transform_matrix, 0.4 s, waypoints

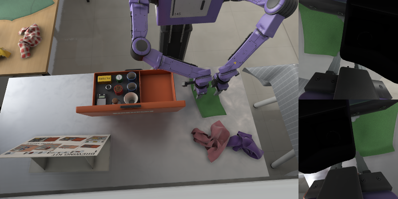R 467 52 35, -2 8 -100, 99 14 -1, 44. L 453 159 37, 1 -2 -100, -99 -14 -1, 43. Base. Camera 958 -258 1111, -40 2 -92, 7 100 -1
right matrix: -0.141 0.990 -0.018 0.467 0.987 0.142 0.079 0.052 0.081 -0.007 -0.997 0.035; gripper: 0.044
left matrix: 0.141 -0.990 0.012 0.453 -0.990 -0.141 -0.023 0.159 0.025 -0.009 -1.000 0.037; gripper: 0.043
base: 0.000 0.000 0.000

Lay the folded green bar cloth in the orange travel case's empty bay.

right matrix: -0.143 0.990 -0.015 0.465 0.988 0.144 0.060 0.051 0.062 -0.007 -0.998 0.013
left matrix: 0.142 -0.990 0.013 0.455 -0.989 -0.142 -0.042 0.165 0.043 -0.007 -0.999 0.014
